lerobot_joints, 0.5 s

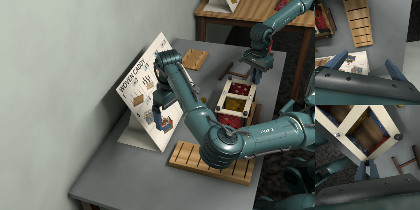R joints 111 25 -104 111 -73 79 0, 383 -52 118, 0 0 -100, 99 -13 0, 13. L joints 130 70 -113 98 105 -103 27, 417 398 214, 0 0 -100, 0 100 0, 110. Torso joints 280. Base. Camera -171 993 954, 57 -52 -63, -72 -69 -8
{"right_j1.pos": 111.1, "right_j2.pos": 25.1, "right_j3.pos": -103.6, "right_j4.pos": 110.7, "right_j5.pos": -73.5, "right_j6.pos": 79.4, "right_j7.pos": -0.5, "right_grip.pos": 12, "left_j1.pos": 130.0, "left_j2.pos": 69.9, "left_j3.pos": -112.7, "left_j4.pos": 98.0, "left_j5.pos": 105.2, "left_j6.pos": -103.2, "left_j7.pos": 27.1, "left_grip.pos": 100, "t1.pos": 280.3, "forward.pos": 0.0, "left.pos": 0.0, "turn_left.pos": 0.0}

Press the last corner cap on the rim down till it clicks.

{"right_j1.pos": 111.3, "right_j2.pos": 25.1, "right_j3.pos": -103.5, "right_j4.pos": 110.7, "right_j5.pos": -73.3, "right_j6.pos": 79.6, "right_j7.pos": -0.5, "right_grip.pos": 26, "left_j1.pos": 130.0, "left_j2.pos": 69.9, "left_j3.pos": -112.7, "left_j4.pos": 98.0, "left_j5.pos": 105.2, "left_j6.pos": -103.2, "left_j7.pos": 27.1, "left_grip.pos": 100, "t1.pos": 280.2, "forward.pos": 0.0, "left.pos": 0.0, "turn_left.pos": 0.0}
